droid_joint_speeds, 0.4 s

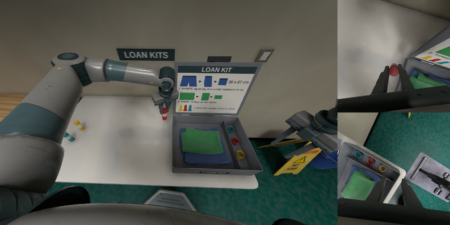R joints 87 86 -84 135 -88 92 -68, 382 -435 268, 0 0 -100, -89 -45 0, 50. L joints 91 26 -98 110 -103 87 -63, 582 92 212, 17 10 -98, 52 -85 0, 29. Torso joints 798. Base. Head 7 49. Camera 133 8 720, 65 8 -75, 12 -99 0

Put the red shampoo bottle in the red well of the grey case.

[0.00, 0.00, 0.00, -0.01, 0.00, 0.00, -0.01, 0.61, 0.00, -0.01, 0.00, -0.01, 0.00, 0.00, 0.00, 0.82, 0.000, 0.011, 0.000, -0.143, 0.00, 0.00]
